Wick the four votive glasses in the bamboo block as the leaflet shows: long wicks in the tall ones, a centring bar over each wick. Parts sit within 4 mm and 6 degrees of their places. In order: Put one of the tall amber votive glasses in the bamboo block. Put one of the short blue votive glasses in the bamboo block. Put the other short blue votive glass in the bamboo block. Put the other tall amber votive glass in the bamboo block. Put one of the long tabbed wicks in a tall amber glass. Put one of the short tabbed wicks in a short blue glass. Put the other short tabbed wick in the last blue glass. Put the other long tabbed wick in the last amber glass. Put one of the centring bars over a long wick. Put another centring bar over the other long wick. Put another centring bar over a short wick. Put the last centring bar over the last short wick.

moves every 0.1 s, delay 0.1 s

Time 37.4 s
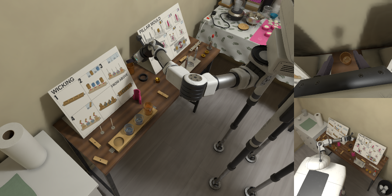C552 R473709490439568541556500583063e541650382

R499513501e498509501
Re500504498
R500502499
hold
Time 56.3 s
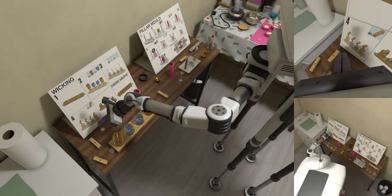C552 R441712380426566486481500598001e565655349

R539477500
R548487499500502499500e535484478
R550497500500502499500e537487479
R547502500500502500500e536492481
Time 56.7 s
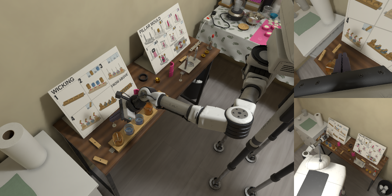C552 R460705380426566488484500599001e579648340

R538505500
R525506500
R513506500
hold
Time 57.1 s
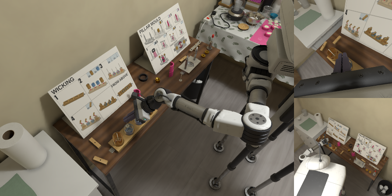C552 R472707380425566489485500599001e588648335

hold
hold
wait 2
R500507500
R501514500
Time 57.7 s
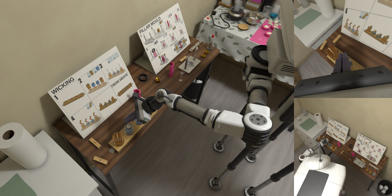C552 R472707380425566489485500599001e588649335

R500521500
R500523500
R500520500e497511500
R500514500
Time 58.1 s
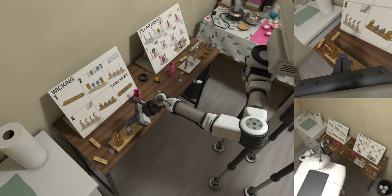C552 R473716380426566489485500599001e587655335

R501510500
R501508500
hold
hold
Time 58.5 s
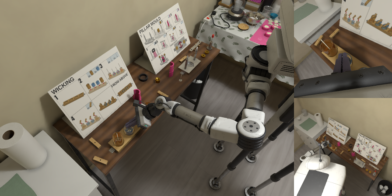C552 R473720380425566489485500599001e587657335

R500501500500500499529
hold
hold
hold
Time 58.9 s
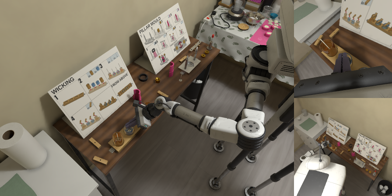C552 R473720380426566489485500599007e587657335

hold
hold
R500498500
R499490500
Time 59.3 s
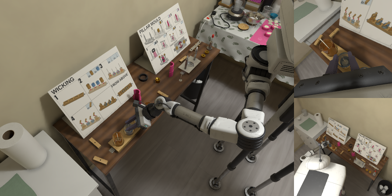C552 R473720380426566489485500599030e587657335

R500482500
R502479501
R506481504500501500500
R515486511500505500500e512486497
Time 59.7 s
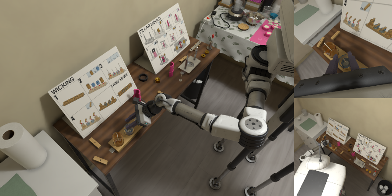C552 R473713380426566489485500599030e588652335

R525491518500509500500e518487495
R531494524500513500500e522489494
R534496528501517499500e524487495
R535497530500519498500e524484496
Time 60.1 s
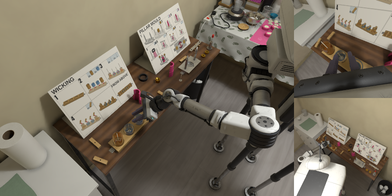C552 R485709389425566500501500600030e598646332

R536497531500520499500e522483499
R535498533500520499500e519482500
R534500534500520499500e515481502
R533500534500519499500e512488501
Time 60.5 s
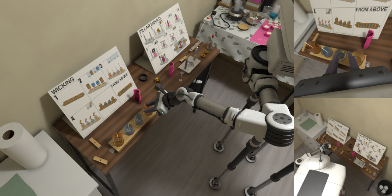C552 R500708403429567522530501595030e606639332

R533500534500519498500e510498499
R532500536500520498500e507504497
R531500537500520499500e502500500
R531501538500519499500e498502500
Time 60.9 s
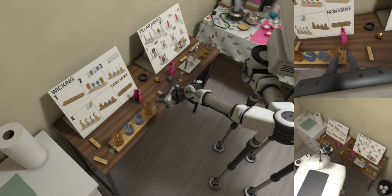C552 R515708418440569540556500583030e609639331

R530501538500519499500e493499502
R529500538500520499500e488494505
R528500539499520499500e484507501
R527501540499519499500e479513501
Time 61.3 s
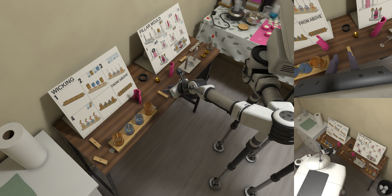C552 R528708434455570555578500563030e605639332

R527502540500519499500e474506506
R526502541499519499500
R525502541499519499500
R523502541499520500500
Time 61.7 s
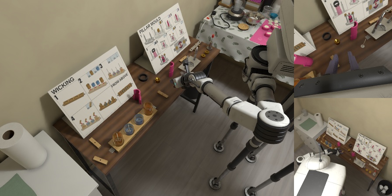C552 R540708452473571565592500539030e591641336

R522502541500519500500
R520503540500517499500
R518505536499514499500
R512505526499508500500
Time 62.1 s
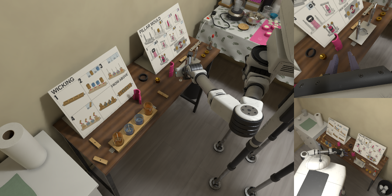C552 R549710469492572569599500512030e574644344

R507505516500503500500
R504503508
hold
hold
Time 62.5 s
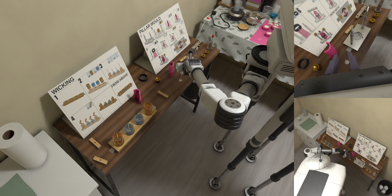C552 R552711475495572569600500507030e569644348

hold
hold
R500509500
R501518499
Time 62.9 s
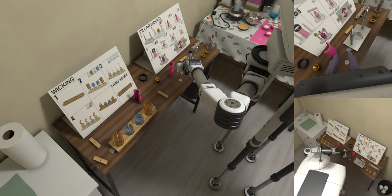C552 R552713475495572569600500507030e568645348

R501522499
R501521500
R501517500
R500512500
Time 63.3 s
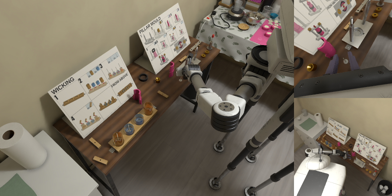C552 R553721475495572569600500507030e566651348

R500506499
R500502499
hold
hold
R500500500500500500470
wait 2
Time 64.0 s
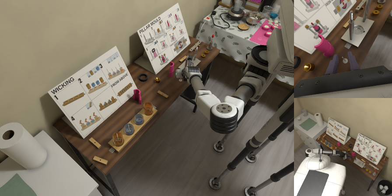C552 R552723475495572569600500507030e566652348

hold
hold
hold
R500496500
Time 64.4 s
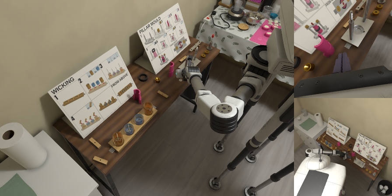C552 R552723475495572569600500507001e566652348

R499487500
R498478498500498500500
R495469495500495500500e513475496
R490466490500491500500
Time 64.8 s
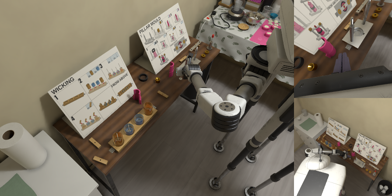C552 R552716474493572569600500510001e569645347

R484468483500487500500
R477472476501484500500
R473476470501483500500
R470481466500482500500
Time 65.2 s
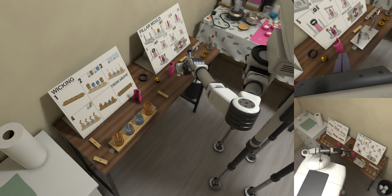C552 R544703465479572566595500530001e582637341

R469487464500482500500e528507484
R468491463500482500500e524514484
R467493462500482500500
R467495462500482501500
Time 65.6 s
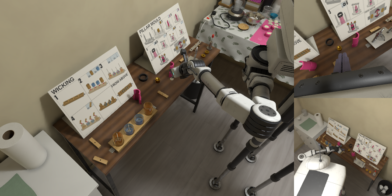C552 R530697450463572558584499554001e593639336

R468498462500482501500
R468499461499482500500
R468500461499482500500
R468501460500482500500
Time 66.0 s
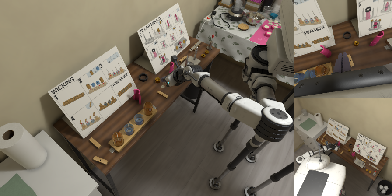C552 R516696433448572546566500575001e599638334

R468502461500482500500
R468503461500482500500
R469503461500482500500e498502500
R470505460499482501500e495501502
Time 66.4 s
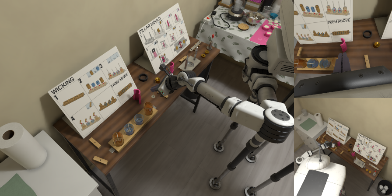C552 R501697416438572531544499590001e599640333

R470508461499482501500
R472511465500483500500
R476515470500486500500
R483516478499491500500
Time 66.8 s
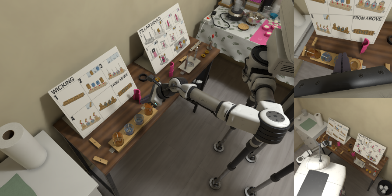C552 R489701400432572514519500598001e596643334

R492515488499496500500
R497510495
hold
R500501500
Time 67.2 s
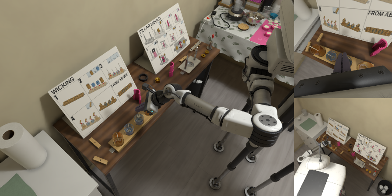C552 R485707396431572509514500599001e594647333

hold
hold
hold
R501505500
R501512500
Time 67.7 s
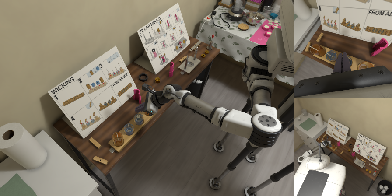C552 R485707396431572509514500599001e594647333

R501520500e499511498
R500524500e498514498
R500520500e497514499
R500515500e498511499
